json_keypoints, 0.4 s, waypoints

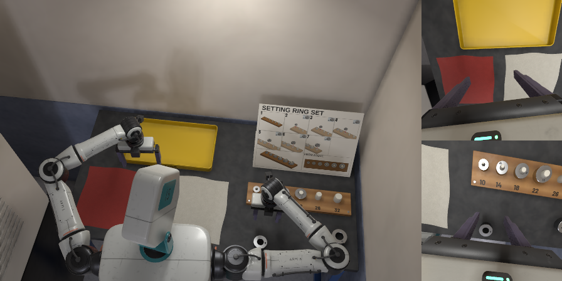R 310 -369 86, 1 -1 -100, -11 -99 0, 72. L 497 127 170, 0 0 -100, 0 -100 0, 128. Base. Camera -393 -199 1739, 54 3 -84, 3 -100 -2
{"right": {"points": [308.3, -368.5, 206.4, 314.6, -323.4, 86.2, 304.6, -415.1, 86.6]}, "left": {"points": [497.3, 127.4, 290.0, 497.3, 53.4, 170.0, 497.1, 201.4, 170.0]}, "base": [0.0, 0.0, 0.000]}

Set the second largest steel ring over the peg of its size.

{"right": {"points": [292.2, -348.3, 205.8, 297.4, -302.1, 86.0, 287.5, -393.8, 85.7]}, "left": {"points": [497.3, 127.4, 290.0, 497.4, 53.4, 170.0, 497.2, 201.4, 170.0]}}
